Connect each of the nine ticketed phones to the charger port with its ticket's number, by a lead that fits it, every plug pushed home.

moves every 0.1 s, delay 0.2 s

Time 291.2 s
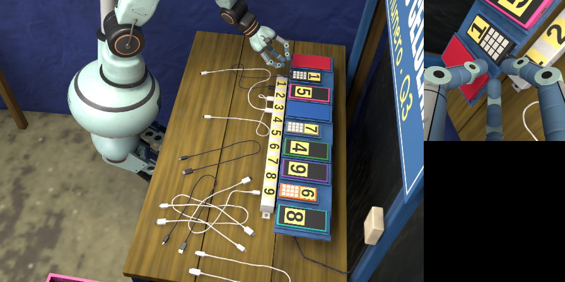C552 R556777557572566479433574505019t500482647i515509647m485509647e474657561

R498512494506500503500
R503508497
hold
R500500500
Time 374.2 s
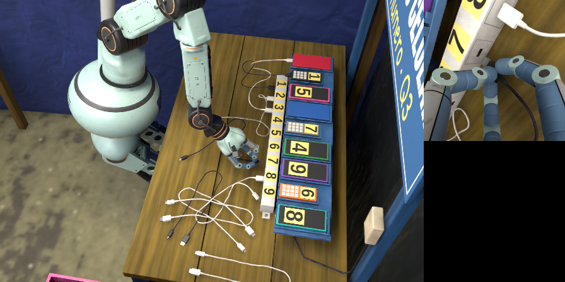C552 R528800467566574485428568514005t500495640i514502644m487502644e476672505

R506502497502497502500
R505501497501498502500
hold
R501500500
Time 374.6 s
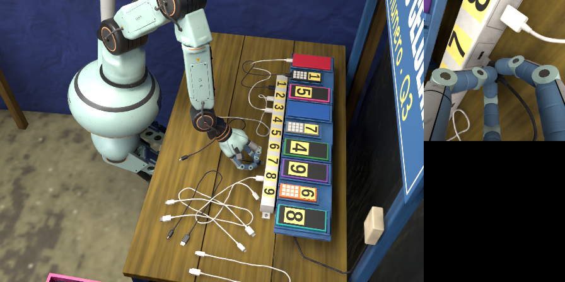C552 R530800466565576489426566513005t500495640i514502644m487502644e477673504

hold
hold
R501500500500500499500
R502500500
R503501500501500499500
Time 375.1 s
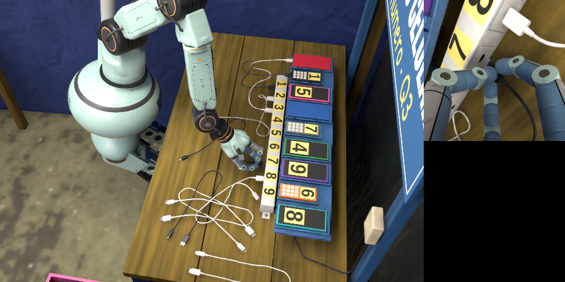C552 R530800466564576489425565513005t500495640i514502644m487502644e477673504

R504500500
R504500500
R504500499
Ri484496492m516496492
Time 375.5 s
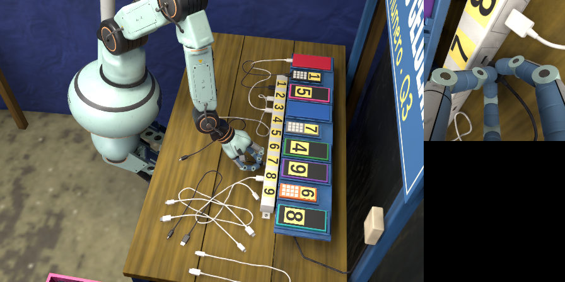C552 R532800466565575489426566513005t500495640i513503644m487502644e477674504

hold
hold
R501500500
R499500500
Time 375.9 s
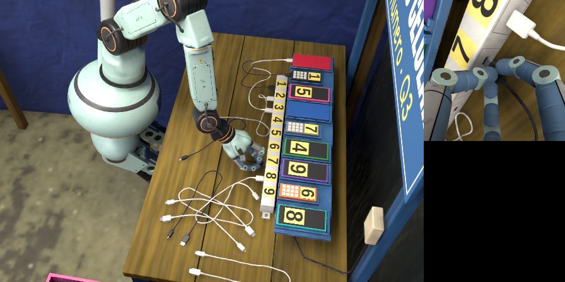C552 R532800466565575490426566513005t500496640i513503644m486502644e478674504

R497500500
R496500500
R497500500
Rm516497492
